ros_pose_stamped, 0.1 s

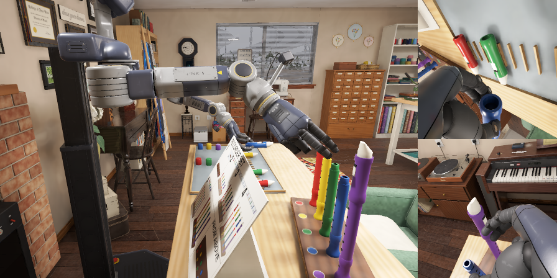R 515 -678 323, 76 -9 -65, -21 -97 -12, 56, tips 15 11 124, 24 82 126, 6 82 125, -10 40 64, -22 39 58. L 627 -88 128, 88 -28 -39, 46 72 52, 20, tips 16 -31 124, 24 -67 124, 6 -66 125, -10 -43 56, -22 -42 51. Base. Camera 128 -1125 496, 26 92 -29, 96 -27 -1
right_pose: {position: {x: 0.5146, y: -0.6784, z: 0.3228}, orientation: {x: -0.900, y: 0.122, z: -0.419, w: 0.007}}
right_gripper: {position: 0.0559}
right_thumb: {thumb_x: 0.0152, thumb_y: 0.0112, thumb_z: 0.1242}
right_index: {index_x: 0.0238, index_y: 0.0820, index_z: 0.1259}
right_middle: {middle_x: 0.0059, middle_y: 0.0824, middle_z: 0.1255}
right_ring: {ring_x: -0.0101, ring_y: 0.0404, ring_z: 0.0640}
right_little: {little_x: -0.0218, little_y: 0.0394, little_z: 0.0583}
left_pose: {position: {x: 0.6274, y: -0.0884, z: 0.1284}, orientation: {x: 0.368, y: 0.747, z: 0.082, w: 0.548}}
left_gripper: {position: 0.0199}
left_thumb: {thumb_x: 0.0161, thumb_y: -0.0314, thumb_z: 0.1236}
left_index: {index_x: 0.0235, index_y: -0.0669, index_z: 0.1245}
left_middle: {middle_x: 0.0063, middle_y: -0.0657, middle_z: 0.1255}
left_ring: {ring_x: -0.0102, ring_y: -0.0429, ring_z: 0.0562}
left_little: {little_x: -0.0219, little_y: -0.0419, little_z: 0.0512}
base: {forward: 0.0000, left: 0.0000, turn_left: 0.000}

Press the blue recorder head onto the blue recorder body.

right_pose: {position: {x: 0.5303, y: -0.6233, z: 0.3043}, orientation: {x: -0.916, y: 0.149, z: -0.366, w: 0.064}}
right_gripper: {position: 0.0558}
right_thumb: {thumb_x: 0.0154, thumb_y: 0.0114, thumb_z: 0.1242}
right_index: {index_x: 0.0246, index_y: 0.0828, index_z: 0.1258}
right_ring: {ring_x: -0.0101, ring_y: 0.0404, ring_z: 0.0653}
right_little: {little_x: -0.0208, little_y: 0.0395, little_z: 0.0591}
left_pose: {position: {x: 0.6216, y: -0.1434, z: 0.1318}, orientation: {x: 0.420, y: 0.689, z: 0.116, w: 0.579}}
left_gripper: {position: 0.0048}
left_thumb: {thumb_x: 0.0170, thumb_y: -0.0581, thumb_z: 0.1127}
left_index: {index_x: 0.0223, index_y: -0.0571, index_z: 0.1220}
left_middle: {middle_x: 0.0056, middle_y: -0.0494, middle_z: 0.1182}
left_ring: {ring_x: -0.0106, ring_y: -0.0424, ring_z: 0.0556}
left_little: {little_x: -0.0212, little_y: -0.0411, little_z: 0.0511}
base: {forward: 0.0000, left: 0.0000, turn_left: -0.001}
